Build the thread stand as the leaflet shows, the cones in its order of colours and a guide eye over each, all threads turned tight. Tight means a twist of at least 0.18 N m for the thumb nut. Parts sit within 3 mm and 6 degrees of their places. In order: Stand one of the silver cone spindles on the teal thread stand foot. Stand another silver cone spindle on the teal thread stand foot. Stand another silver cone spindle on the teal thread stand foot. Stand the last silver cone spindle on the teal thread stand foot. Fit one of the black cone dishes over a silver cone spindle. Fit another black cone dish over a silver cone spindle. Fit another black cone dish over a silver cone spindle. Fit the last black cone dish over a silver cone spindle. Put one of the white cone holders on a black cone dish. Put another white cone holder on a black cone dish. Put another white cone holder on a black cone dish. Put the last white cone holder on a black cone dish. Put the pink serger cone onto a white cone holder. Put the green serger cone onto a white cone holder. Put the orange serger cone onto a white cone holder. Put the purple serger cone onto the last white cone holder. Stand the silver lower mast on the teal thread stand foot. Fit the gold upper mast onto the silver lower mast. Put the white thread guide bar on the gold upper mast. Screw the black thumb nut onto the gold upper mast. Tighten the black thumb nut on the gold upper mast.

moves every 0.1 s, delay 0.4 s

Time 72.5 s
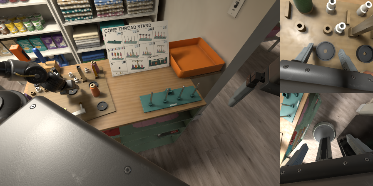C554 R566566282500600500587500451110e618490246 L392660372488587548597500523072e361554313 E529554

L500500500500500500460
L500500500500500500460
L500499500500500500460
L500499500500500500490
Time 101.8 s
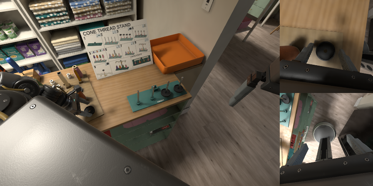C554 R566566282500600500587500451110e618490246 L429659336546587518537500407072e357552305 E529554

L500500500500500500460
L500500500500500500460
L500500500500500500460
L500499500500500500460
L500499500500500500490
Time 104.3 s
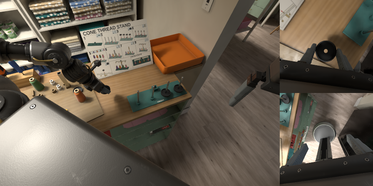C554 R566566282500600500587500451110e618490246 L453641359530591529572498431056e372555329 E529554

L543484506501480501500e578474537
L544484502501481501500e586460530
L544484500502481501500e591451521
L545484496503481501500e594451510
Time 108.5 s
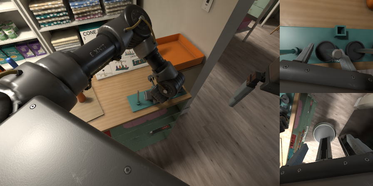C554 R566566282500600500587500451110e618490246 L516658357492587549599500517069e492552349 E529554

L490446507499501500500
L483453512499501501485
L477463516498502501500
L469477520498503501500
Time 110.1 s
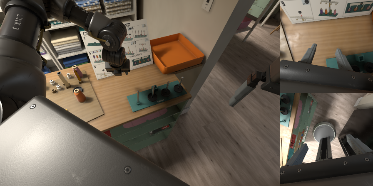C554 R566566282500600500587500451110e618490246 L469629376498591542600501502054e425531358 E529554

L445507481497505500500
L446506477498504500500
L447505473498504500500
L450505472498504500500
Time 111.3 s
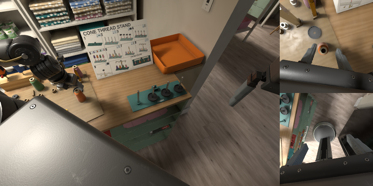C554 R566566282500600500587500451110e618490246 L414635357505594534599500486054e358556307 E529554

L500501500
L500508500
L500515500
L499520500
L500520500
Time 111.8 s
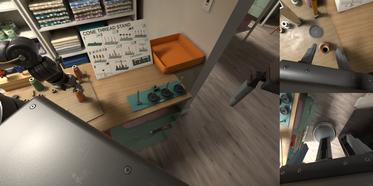C554 R566566282500600500587500451110e618490246 L413635356505594534599500486054e357557304 E529554

L500517500500501500500e502495505
L500511499e503493505
L500506500500500500500e500496503
hold
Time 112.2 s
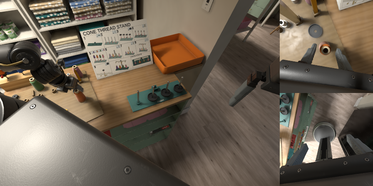C554 R566566282500600500587500451110e618490246 L413639356505594534599500486054e357557305 E529554

hold
L500499500500500500460
L500499499500500500460
L500499500500500500460
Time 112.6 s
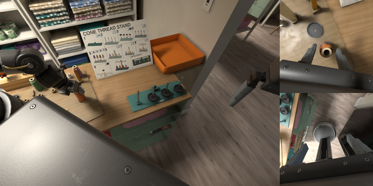C554 R566566282500600500587500451110e618490246 L412645356505594534599500485054e358555307 E529554

L500500500500500500460
L500500500500500500490
L500500499500500500490
L500500500500500500490
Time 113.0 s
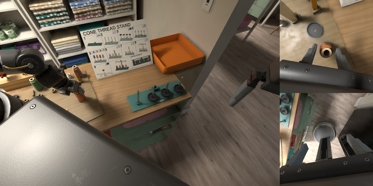C554 R566566282500600500587500451110e618490246 L412645356505594534599500485045e358555307 E529554

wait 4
L498493499
L494486497500498500500
L481483491500494500500
L466485485500489500500
L454490480500486500500e484509448
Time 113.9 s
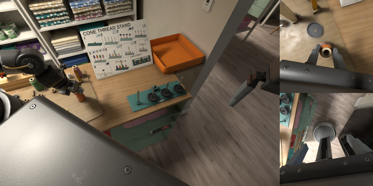C554 R566566282500600500587500451110e618490246 L412645356505594534599500485036e358555307 E529554

L449494478500485500500e487509446
Re500500500 L453502480500486501500e491508453
L461509484500488501500e495506463
L477513491500492501500e498506479
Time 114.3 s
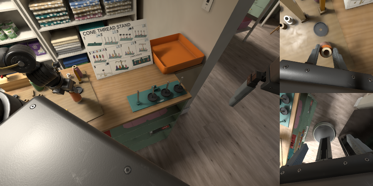C554 R566566282500600500587500451110e617490246 L406640353503594534600500492036e354556298 E529554

L489515495
L497510499
hold
hold
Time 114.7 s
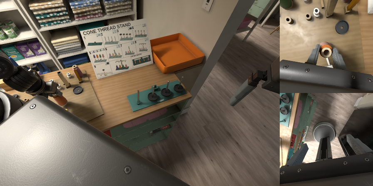C554 R566565282500600500587500451110e618490246 L388640346496594534599500511036e351559280 E529554

hold
hold
hold
L501499500
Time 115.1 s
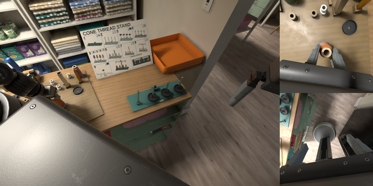C554 R566566282500600500587500451110e618490246 L385644344494594533599501514036e350561277 E529554

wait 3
L500500500
L500502500
L500504500
L500505500
hold
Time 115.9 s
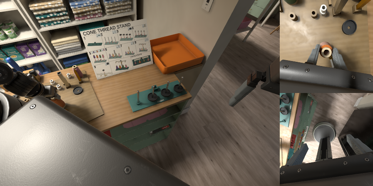C554 R566566282500600500587500451110e618490246 L385644345495594534599501514036e350561277 E529554

L500501499
L500500500
hold
hold
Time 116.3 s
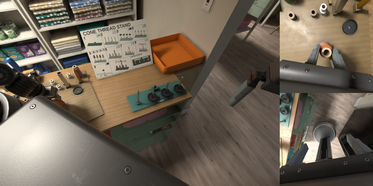C554 R566566282500600500587500451110e618490246 L385645345495594534599501514036e350561277 E529554

hold
hold
hold
L500500500500500500514
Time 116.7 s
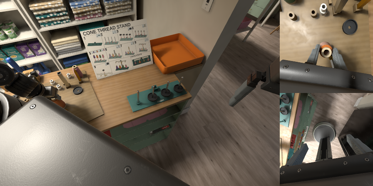C554 R566566282500600500587500451110e618490246 L385645345495594534599501514036e350561277 E529554

hold
hold
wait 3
L501494500
L501483500
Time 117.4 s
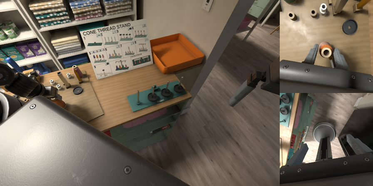C554 R566566282500600500587500451110e618490246 L385645345495594534599501514050e350561277 E529554

L503475504501498500500
L506473510502497500500
L512483520503495501522
L518499531505493502500
L522515539506491502500
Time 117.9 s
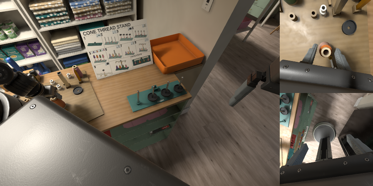C554 R566566282500600500587500451110e618490246 L386643345495594534599501514050e350560277 E529554

L523526542507490502500
L522530539507490502500
L520528534507491502500
L517523527506493501500
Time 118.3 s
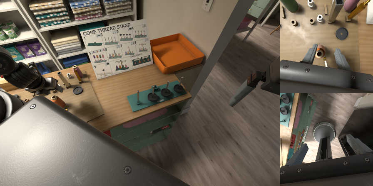C554 R566566282500600500587500451110e618490247 L389636352492592537598501520051e351556287 E529554

L512516519505496500500
L507510511503497500500
hold
hold
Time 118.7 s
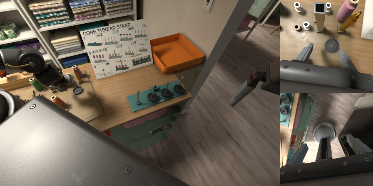C554 R566566282500600500587500451110e618490246 L398647366484589543594501533072e360554311 E529554

hold
hold
L500508500
L500516501500501500500
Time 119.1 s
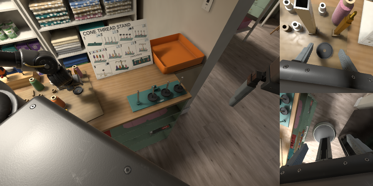C554 R566566282500600500587500451110e618490246 L401651372481587546593500537072e366554320 E529554

L500521500
L500520500
L500516499
L500512499e502505502
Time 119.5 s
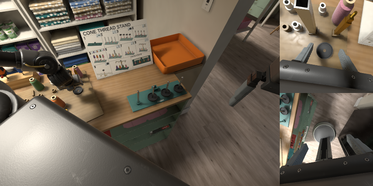C554 R566566282500600500587500451110e618490246 L401652372481587547593500537072e366554320 E529554

hold
hold
hold
L501500501500500500460
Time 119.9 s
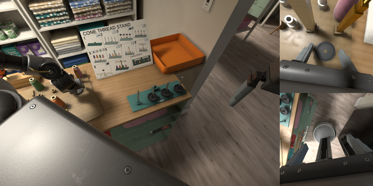C554 R566566282500600500587500451110e618490246 L401660372482587547593500537072e368555324 E529554

L501500500500500500460
L501500500500500500460
hold
L500500500500500500460
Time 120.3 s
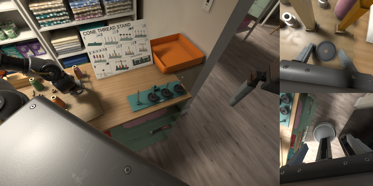C554 R566566282500600500587500451110e618490246 L401661372482587547593500537072e368556324 E529554

L500500500500500500490
L500500500500500500490
L500500500500500500490
hold
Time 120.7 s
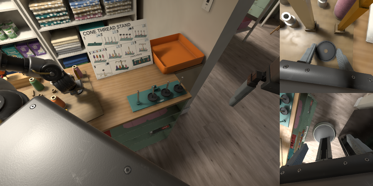C554 R566566282500600500587500451110e618490246 L401661372482587547593500537057e368556324 E529554

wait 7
L499500500
hold
hold
hold
L505492502
L512485505
L527479511
L540478515
